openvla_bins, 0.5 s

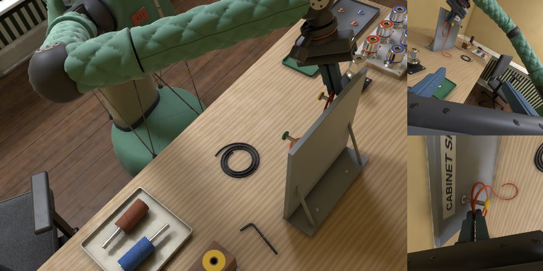R 278 -99 839, 38 78 50, -80 1 60, 4. L 271 -482 1159, -40 83 -39, -92 -36 17, 110. Camera 878, -13 -59 -80

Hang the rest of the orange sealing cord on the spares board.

128 128 128 128 129 130 45 128 128 128 128 128 128 255
